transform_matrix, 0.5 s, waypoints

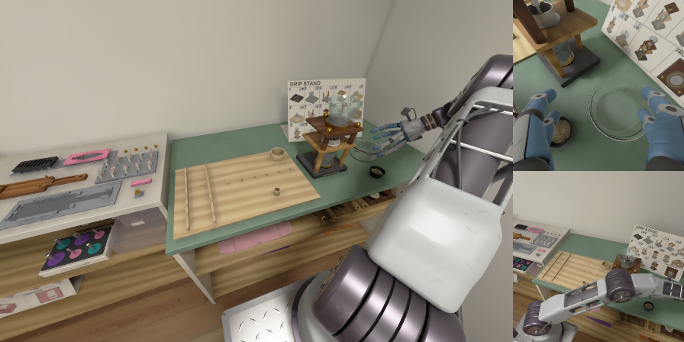R 747 -522 907, 47 55 -69, 76 -65 0, 124, tips 18 -69 147, 18 71 147, -18 69 147, -18 -70 147. Head -18 43. Camera 315 164 1313, 70 -23 -68, -31 -95 0
matrix: 0.447 0.761 0.471 0.747 0.528 -0.649 0.547 -0.522 0.722 0.005 -0.692 0.907; gripper: 0.124; thumb: 0.018 -0.069 0.147; index: 0.018 0.071 0.147; middle: -0.018 0.069 0.147; ring: -0.018 -0.070 0.147
head: -0.317 0.745

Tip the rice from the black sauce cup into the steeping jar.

matrix: 0.378 0.762 0.526 0.666 0.440 -0.647 0.622 -0.486 0.815 -0.004 -0.580 0.896; gripper: 0.095; thumb: 0.018 -0.057 0.147; index: 0.018 0.050 0.147; middle: -0.018 0.049 0.147; ring: -0.018 -0.050 0.147
head: -0.319 0.744
